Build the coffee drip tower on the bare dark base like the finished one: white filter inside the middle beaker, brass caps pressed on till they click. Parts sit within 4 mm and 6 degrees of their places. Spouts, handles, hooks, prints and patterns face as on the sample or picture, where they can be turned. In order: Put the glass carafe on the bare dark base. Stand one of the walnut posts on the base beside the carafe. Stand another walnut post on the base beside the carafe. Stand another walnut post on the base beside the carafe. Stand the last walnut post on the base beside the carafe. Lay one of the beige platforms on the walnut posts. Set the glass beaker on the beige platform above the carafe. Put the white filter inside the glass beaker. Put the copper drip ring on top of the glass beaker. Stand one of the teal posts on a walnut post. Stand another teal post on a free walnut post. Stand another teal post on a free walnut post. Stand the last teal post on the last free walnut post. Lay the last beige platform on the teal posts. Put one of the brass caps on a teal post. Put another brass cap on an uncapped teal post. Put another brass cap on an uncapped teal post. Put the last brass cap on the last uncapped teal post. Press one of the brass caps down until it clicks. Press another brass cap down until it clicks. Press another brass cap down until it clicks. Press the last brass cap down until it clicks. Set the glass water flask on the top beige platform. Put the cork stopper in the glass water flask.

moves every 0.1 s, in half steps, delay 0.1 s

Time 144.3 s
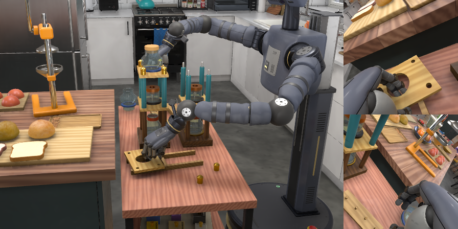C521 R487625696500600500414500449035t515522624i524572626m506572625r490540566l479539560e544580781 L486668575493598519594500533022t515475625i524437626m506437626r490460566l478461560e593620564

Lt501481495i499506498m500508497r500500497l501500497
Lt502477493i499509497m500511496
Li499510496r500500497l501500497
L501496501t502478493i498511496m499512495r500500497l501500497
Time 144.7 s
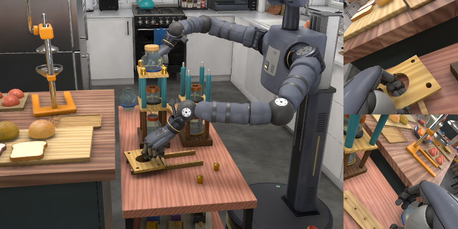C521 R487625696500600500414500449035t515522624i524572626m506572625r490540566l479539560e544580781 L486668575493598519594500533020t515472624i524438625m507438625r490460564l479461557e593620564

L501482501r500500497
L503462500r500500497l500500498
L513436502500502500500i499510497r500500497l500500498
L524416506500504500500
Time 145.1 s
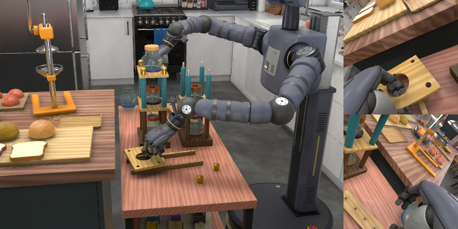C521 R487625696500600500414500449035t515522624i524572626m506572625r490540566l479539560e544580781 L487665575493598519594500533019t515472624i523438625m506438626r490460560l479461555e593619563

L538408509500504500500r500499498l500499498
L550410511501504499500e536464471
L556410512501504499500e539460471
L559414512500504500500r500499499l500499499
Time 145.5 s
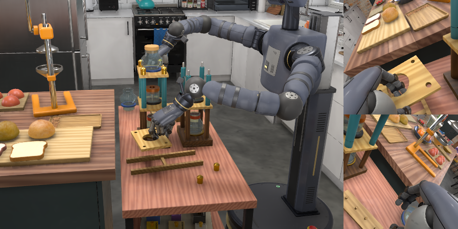C521 R487625696500600500414500449035t515522624i524572626m506572625r490540566l479539560e544580781 L494645577494598520595500530019t516472624i524438625m506438626r490460558l479460552e599612558

L559414512500504500500
L557414510501504499500
L557412510501504499500r499499499l500499499
L557412513500504500500
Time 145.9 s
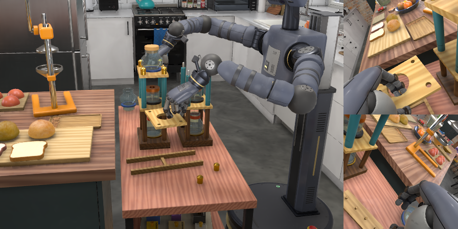C521 R487625696500600500414500449035t515522624i524572626m506572625r490540566l479539560e544580781 L506629580494598520596500528019t516472624i524438625m506438626r490459557l478459551e607604553

L556412517500504500500
L555412520501504499500r500498499
L554414527501506499500
L552418537e499468499
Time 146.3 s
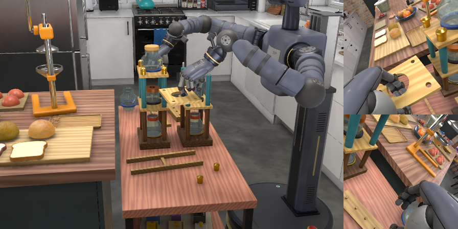C521 R487625696500600500414500449035t515522624i524572626m506572625r490540566l479539560e544580781 L518609583494598520597500526019t516472624i524438625m506438626r490458556l478458551e611598551

L548426551499504499500
L544434565499506499500
L535448581501506499500
L526464592501506499500
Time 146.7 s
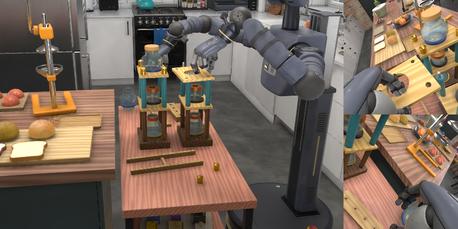C521 R487625696500600500414500449035t515522624i524572626m506572625r490540566l479539560e544580781 L531591594496598520598500522019t516472624i524438625m506438626r490457556l478458550e609592551

L518480599500506500500
L512490601500506500500
L507500601e440482532
L503508594501504499500e444480536
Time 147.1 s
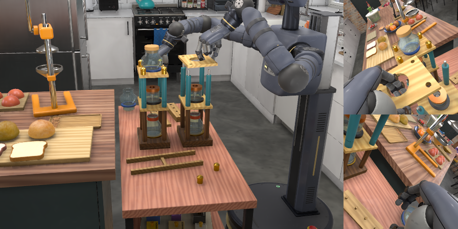C521 R487625696500600500414500449035t515522624i524572626m506572625r490540566l479539560e544580781 L536585616497598520598500517019t516472624i524438625m506438626r490457556l478458550e596588557

L501512571501506499500
L502516544500506500500
L502522520
L501524504
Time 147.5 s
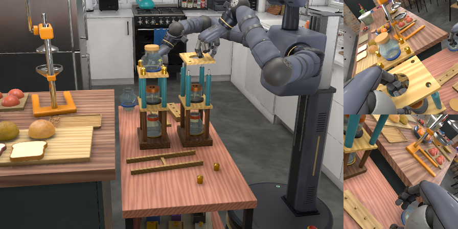C521 R487625696500600500414500449035t515522624i524572626m506572625r490540566l479539560e544580781 L536588631498598520599499514019t516472624i524438625m506438626r490457556l478458550e587585563

L500516500
hold
hold
hold
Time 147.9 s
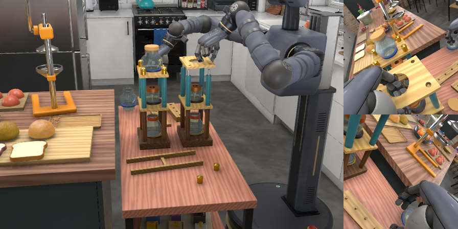C521 R487625696500600500414500449035t515522624i524572626m506572625r490540566l479539560e544580781 L536592632498598520599499514019t516472624i524438625m506438626r490457556l478458550e587587562

L500502497500502503500
L497508497498504507500
L499512499
L500514500500500503500
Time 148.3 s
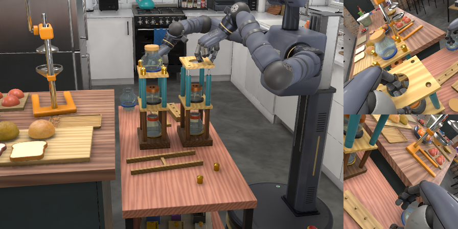C521 R487625696500600500414500449035t515522624i524572626m506572625r490540566l479539560e544580781 L536593632496598520599502512019t516472624i524438625m506438626r490457556l478458550e588588562

L500512500500500503500
L500510500
L500508500
L500506500
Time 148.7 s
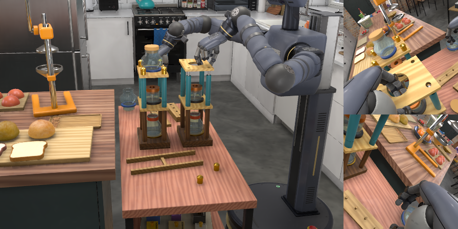C521 R487625696500600500414500449035t515522624i524572626m506572625r490540566l479539560e544580781 L535595632494598519599503512019t516472624i524438625m506438626r490457556l478458550e589590561

hold
hold
hold
L501508499
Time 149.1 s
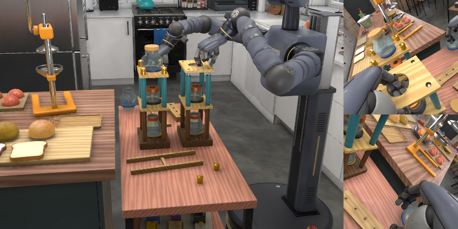C521 R487625696500600500414500449035t515522624i524572626m506572625r490540566l479539560e544580781 L535596632494598519599503512019t516472624i524438625m506438626r490457556l478458550e589591561

L501518499
L500520500
L500516500
hold
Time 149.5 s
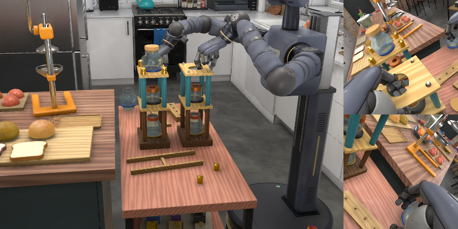C521 R487625696500600500414500449035t515522624i524572626m506572625r490540566l479539560e544580781 L535600632494598519599503512019t516472624i524438625m506438626r490457556l478458550e590592560

hold
hold
Rt500496501i499505501m500496498
Rt500486502i497516502m499483487
Rt500475501i495526500m499474469 Lt500479493
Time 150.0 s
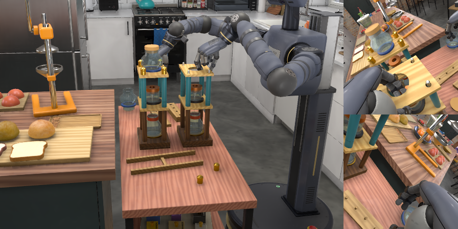C521 R487625696500600500414500449036t515521624i523573626m506571625r490540566l479539560e544580781 L535600632494598519599503512019t516472624i524438625m506438626r490457556l478458550e591593560

Rt501472498i495526497m500477460
Rt500479497i494517496m501490469
Rt500489498m501498481
Rt500496499i498503499
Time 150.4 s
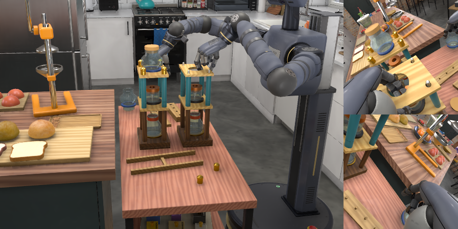C521 R487625696500600500414500449069t515490623i516604624m506544581r490540566l479539560e544580781 L535600632494598519599503512019t515472624i524438625m506438626r490457556l478458550e591593560

Rm500500495
hold
hold
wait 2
R497510508500510500500t500507502i500487502 L500500500499500499500t500488497i499506498m500506498
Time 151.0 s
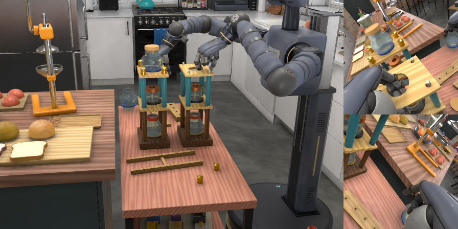C521 R487625696500600500414500449072t515488623i515606624m506544574r490540566l479539560e544580781 L535600632494598519599503512019t515472624i524438625m506438626r490457556l478458550e591593560

R493520517500520500500t500512502i500482502 L500498500t500499500i500501500m500501500
R493530525499528499500t500511501i500484501 Lt500501500i500499500m500499500
R491534529500532500500t500511500i500489500 L500496500t500502500i500497500m500497500
R490538531500534500500t500509499i500489500 L500484500t500503500i500496500m500496500
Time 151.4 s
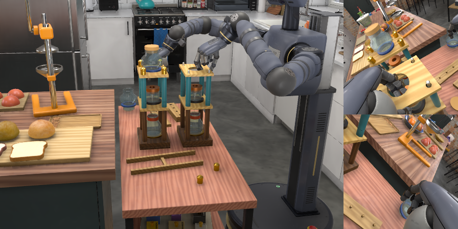C521 R485630700500600500407500464051t515500625i515588626m506544574r490540566l479539560e544581782 L535600632495598519599503512023t515474624i524436626m506437626r490457556l478458550e590592560

R490538531500536500500t500510500i500488500e499504499 L501470499t500506500i500492500m500491500r500501502l500501501
R490540533500538500500t500511500i500494500 L501466486497498500500t500504500i500494500m500493499r500502504l500501503
R490536531501536501500t500511500i500495500 L503468468493498498500t500501500r500504505l501502506
R491538529501536501500t500510500 L508478442490498498500r500502506l501501504
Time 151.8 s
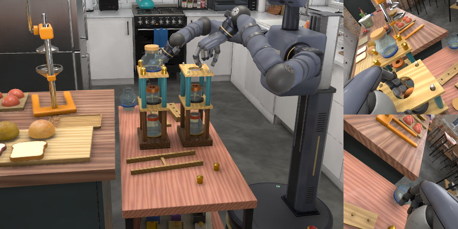C521 R483637707500600500401500488035t515510625i515576626m506544574r490540566l479539560e544583782 L536595631495598518599503512035t515479624i524429626m506429626r490458557l478459552e590590561

R490538528500536500500t500500499i500494499m500500499l500500499 L510488418490496498500r500501503
R491538526500536500500t500501500i499499500m501500500l501500500 L511506407492496497500r500500502l500500502
R491536526500536500500t500501500i500498500m500500501 L511522407490498495500r500500502
R491538526500534500500t500507499i500494499m500500499r500500498l500500499 L511538413489498497500
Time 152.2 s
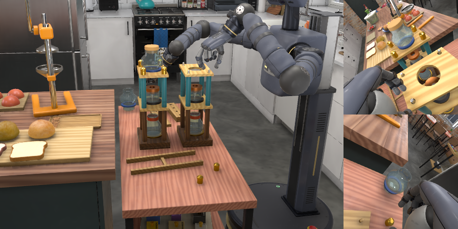C521 R481646713500600500401500516027t515516624i515572625m506544574r490540566l479539559e543586781 L538593614497599511599502515035t515478624i524429625m506428625r490460562l478460556e599590555

R491538526500534500500t500501500i500499500m499500500r499500500l500501500 L509550420490496498500r500500502l500500502e577518472
R492540524500536500500t500501500i500503500r500500501l500500501 L507556430490496498500r500500502e576512478
R493538519501536501500m500500501r500500501l500500501 L508554440492498497500
R495536515501534499500 L507544454493498498500l501501501
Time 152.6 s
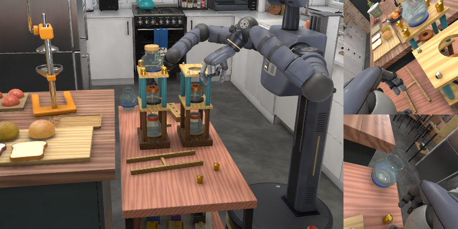C521 R479656719500600499411500545024t515520624i515573625m506543574r490540566l479539560e541590778 L540604594499600503599500517035t515478624i524429625m506428625r490460565l478460559e616593549

R497534511500532500500 L503530470
R498532507500522500500 L502514487
R499524501500510500500
R500514500 L500498500
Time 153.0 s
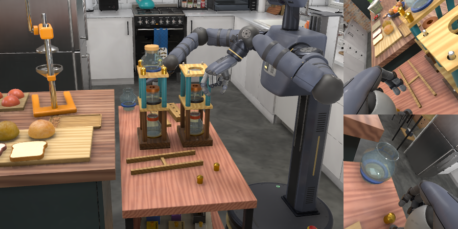C521 R478663721500600500422500562024t515520624i515574625m506543574r490540566l478539560e539595773 L541610588500600500598500517035t515478624i524429625m506428625r490460566l479461560e624595548

hold
hold
hold
R500508500t500505500i500496500
R500516500501502499500
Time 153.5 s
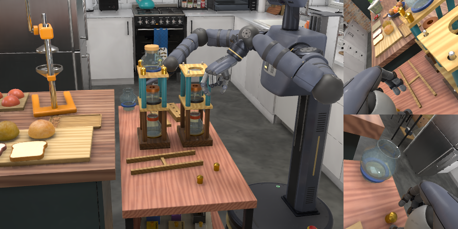C521 R478664721500600500422500562024t515520624i515574625m506543574r490540566l478539560e539596773 L541610588500600500598500518035t515478624i524429625m506428625r490460566l479461560e624595548

R501522499t500505500i500496500
R501522499t500504500i500496500
R500518500t500504500i500496500
R501512501i500496500
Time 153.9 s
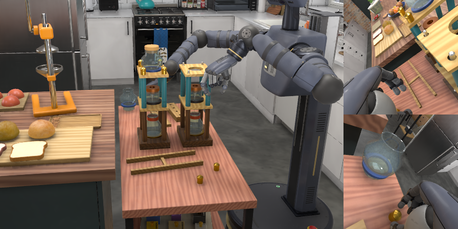C521 R478669721501600500422500563015t515526624i516569625m506543574r490540566l478539560e538598772 L541610588500600500598500518035t515478624i524429625m506428625r490460566l479461560e624595548

R501506501t500504500i500496500
Rt500504500i500496500
Rt500504500i500496500
Rt500504500i500495500
R500498500t500502499i500497499
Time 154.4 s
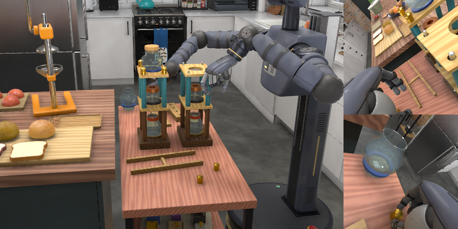C521 R478670721501600500422500563009t515530624i516564626m506543574r490540566l478539560e538598771 L541610588500600500598500518035t515478624i524429625m506428625r490460566l479461560e624595548

R500496500t500506498i500493498m500500498r500500498l500500498
R501482499501498501500t501511496i502490496m500500497r500500497l501500497
R502462496501496501500m500500497r500500497
R508440482500492500500t501511497i502490497m500500497r500500497l501501497
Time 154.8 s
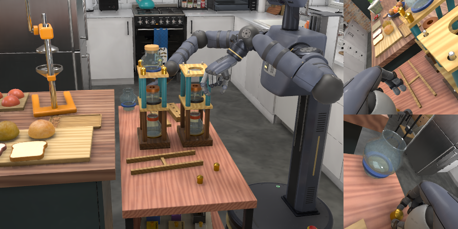C521 R478670721501600501422500563008t515531624i515563625m506544573r490540565l478539559e538598772 L541610588500600500598500518035t515478624i524429625m506428625r490460566l479461560e624595548

R516424464499490499500m500500497r500500497
R526420448500488500500i501489497m500500497r500500497l501500498
R529422437500488500500m500500497r500500497l500500498
R531426432500488500500
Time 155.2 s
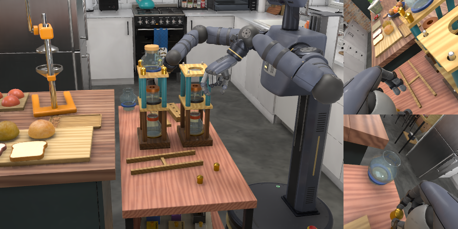C521 R482653714500600500418500557006t515532624i516563625m506544569r490540561l479540555e538590771 L541610589500600500598500518035t515478624i524429625m506428625r490460566l479461560e624595548

R532428431500488500500m500500497r500501497l500500498
R532428431500488500500
R531426432500488500500m500500497l500501498
R531426432499488499500
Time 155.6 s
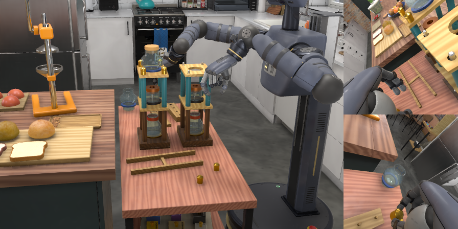C521 R489637699499600501413499549007t515532624i516563625m506544566r490540558l479540553e536583763 L541610588500600500598500518035t515478624i524429625m506428625r490460566l479461560e624595548

R532426434499488499500m500501498r499501499
R532426434500488500500
R532426431500488500500e503452444
R532428431500488500500r500502499l500501499e512436444
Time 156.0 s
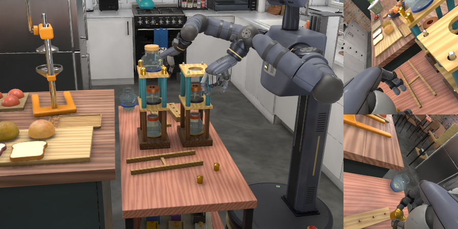C521 R496620684500600500409500541007t515532624i516563625m507545563r490541557l478541552e536574753 L541610588500600500598500518035t515478624i524429625m506428625r490460566l479461560e624595548

R532428431500488500500e517438444
R532428431500488500500e518450442
R532430431500488500500e526442442
R532430431499488499500e530444441
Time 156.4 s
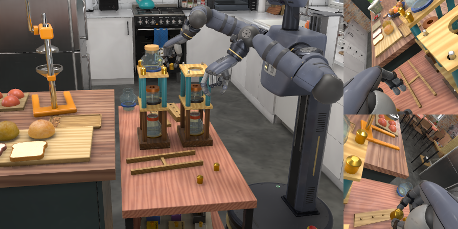C521 R503604668500600501405500532007t515532624i516563625m507545563r490543556l478542551e539561740 L541610588500600500598500518035t515478624i524429625m506428625r490460566l479461560e624595548

R534430430500488500500
R531434432500488500500
R528444438499488501500
R521466454499488501500
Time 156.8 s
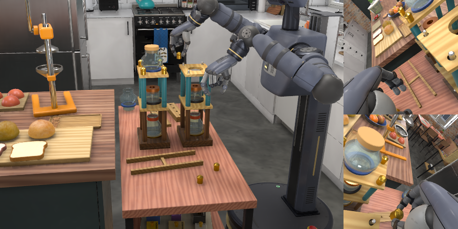C521 R510589653500600501403500523007t515532624i516563625m507545563r490543556l478542551e545551726 L541610588500600500598500518035t515478624i524429625m506428625r490460566l479461560e624595548

R513486472500490500500
R505508488499494499500
R500520497
R500516503
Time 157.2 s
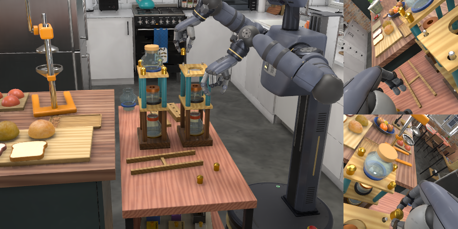C521 R514585645500600500401500516007t515532624i516563625m507545563r490543556l478542551e548550721 L541610588500600500598500518035t515478624i524429625m506428625r490460566l479461560e624595548

hold
hold
R500500500
R500502500
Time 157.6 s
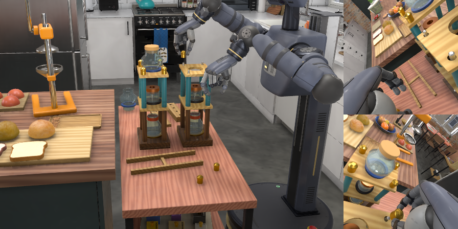C521 R514587645500600500401500516007t515532624i516563625m507545563r490543556l478542551e547551721 L541610588500600500598500518035t515478624i524429625m506428625r490460566l479461560e624595548

R500514500501500501500
R501524499503500503500
R501526499
R501524499
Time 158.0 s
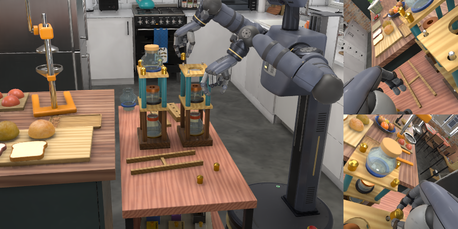C521 R514590645499600501401499516007t515532624i516563625m507545563r490543556l478542551e546552721 L541610588500600500598500518035t515478624i524429625m506428625r490460566l479461560e624595548

R500520500
R500518500
hold
hold
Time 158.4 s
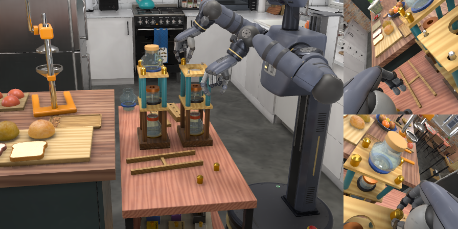C521 R514595645499600501401499516007t515532624i516563625m507545563r490543556l478542551e545554721 L541610588500600500598500518035t515478624i524429625m506428625r490460566l479461560e624595548

Rt501508498i501492498
R500500500t500503499i500497499
Rt500499500i500501500
R501498501t500498500i500502500
R501482501t500497500i500503500
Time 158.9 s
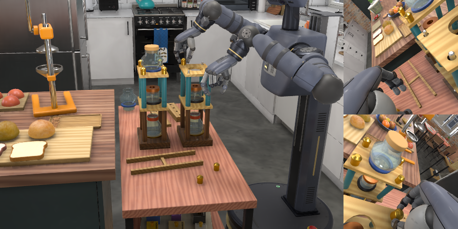C521 R514595645499600501401499516008t515531624i515564625m507545563r490543556l478542551e545554721 L541610588500600500598500518035t515478624i524429625m506428625r490460566l479461560e624595548

R500468503500498500500t500496500i500504500
R500468506499494501500t500491500i500508500m500499505r500498504l500498504
R498480515499490501500m500498507r500499503l500499503
R492504539500486500500m500498508r500498507l501498506
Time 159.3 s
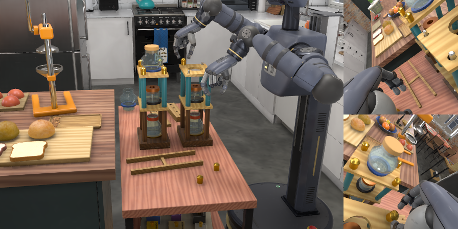C521 R514591645499600501401499515014t515528624i515567625m507545563r490543556l478542551e546552722 L541610588500600500598500518035t515478624i524429625m506428625r490460566l479461560e624595548

R489526563501482499500t500497500m500500506r500500504l501500503
R486542577500482500500m500501504r500500504l500500503
R482552583500484500500r500500502l500500502
R478560581501484499500r500500502
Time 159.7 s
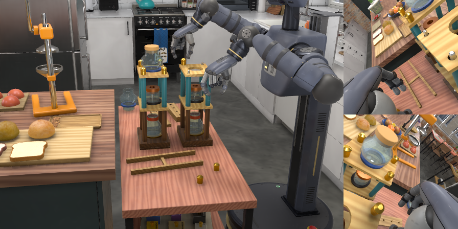C521 R512595657498600501400498502023t515520624i515573625m507543573r490541563l478540557e542554738 L541610588500600500598500517035t515478624i524429625m506428625r490460566l479461560e624595548

R476564578499484499500
R473566575499484499500m500500501r500499501l501500501
R470568572501484499500r500499501
R469570570500484500500
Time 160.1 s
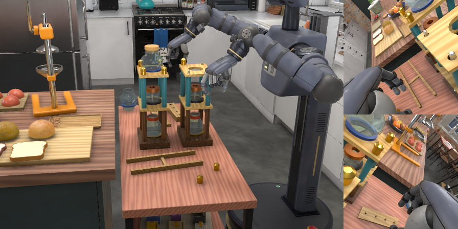C521 R506609675499600500401499489024t515520624i516573625m507544574r490541565l478540558e540564759 L541610588500600500598500518035t515478624i524429625m506428625r490460566l479461560e624595548

R470570569500484500500r500500501l500500501
R472570571500482500500
R473570572500482500500
R473568572500484500500
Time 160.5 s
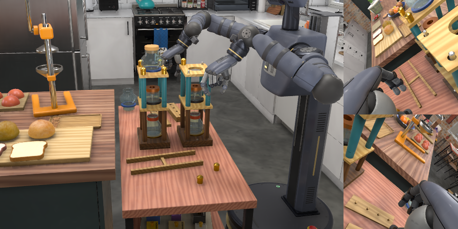C521 R500624691499600500403499476024t515520624i516573625m507544574r490540566l479539559e543575776 L541610588500600500598500518035t515478624i524429625m506428625r490460566l479461560e624595548

R473568572500486500500
R472568573500486500500
R472568573500484500500
R473570569500484500500e530526540
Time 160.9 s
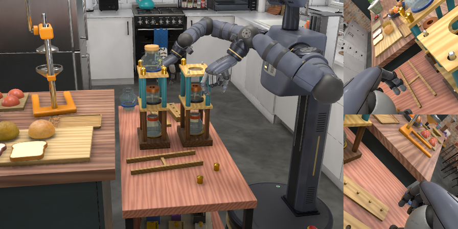C521 R494640707499600500407499464024t515520624i516573625m507544574r490540566l478539560e549585790 L541610588500600500598500518035t515478624i524429625m506428625r490460566l479461560e624595548

R475572565499484499500
R479570551500484500500
R485566537500484500500 L500500500
R493552519500490500500
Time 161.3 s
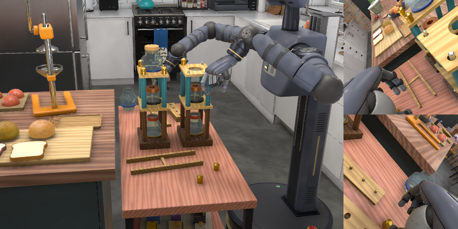C521 R489654720500600500411500454024t515520624i516573625m507544574r490540566l478539560e555591797 L541610588500600500598500518035t515478624i524429625m506428625r490460566l479461560e624595548

R497534505500496500500
R500516500
R501504499
hold
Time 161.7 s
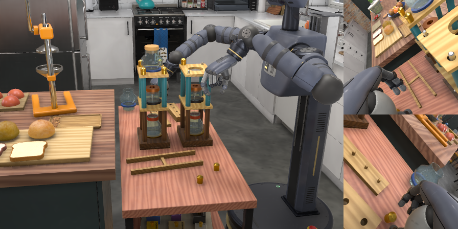C521 R487664724500600500414500448024t515520624i516573625m507544574r490540566l479539560e555595798 L541610589500600500598500518035t515478624i524429625m506428625r490460566l479461560e624595548

R500500500
R500502500t500504500i499497500
R500508500i499496500
R501516499i500496500
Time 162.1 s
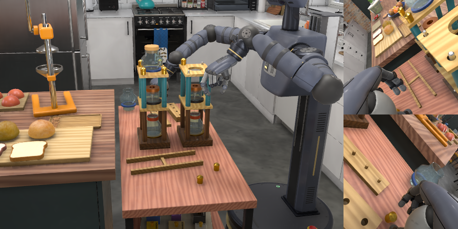C521 R487665723500600500414500448022t515522624i515572625m507544574r490540566l479539560e555595798 L541610589500600500598500518035t515478624i524429625m506428625r490460566l479461560e624595548

R501522499t500503500i500495500
R500524500t500503500i500495500
R499518501i500496500
R500512500t500503500i500495500
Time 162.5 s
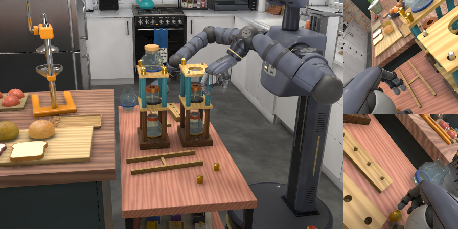C521 R487669723500600500414500448016t515525624i515567625m507544574r490540566l479539560e555596797 L541610589500600500598500518035t515478624i524429625m506428625r490460566l479461560e624595548

Rt500503500i500495500
Rt500503500i501495500
Rt500503500i501495500
Rt500499500i500499500
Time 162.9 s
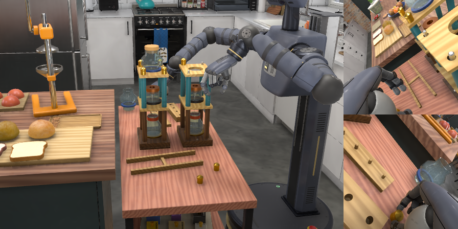C521 R487670723500600500414500448010t515528624i516562626m507544574r490540566l479539560e554597797 L541610588500600500598500518035t515478624i524429625m506428625r490460566l479461560e624595548

Rt500504499i500496498m500500499r500500499l500500499
R500496500t501509498i501492497m500500497r500500497l500500498
R500480500t501512497i502490496l501500497
R503462497i501491497m500500497r500500497
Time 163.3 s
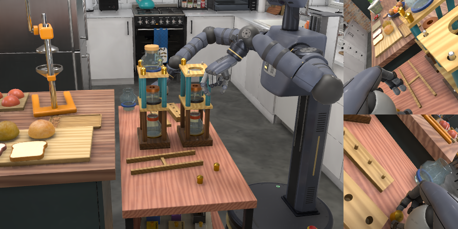C521 R487670723500600500414500448009t515529624i516560625m507544573r490540564l478540558e554597797 L541610589500600500598500518035t515478624i524429625m506428625r490460566l479461560e624595548

R512440481i501490497m500500497r500500497l501501498
R522424462m500500497r500500497l501500498
R532420445m500500497r500500497l500500498e489464488
R538424437m500500497r500500497l500500498e485466484
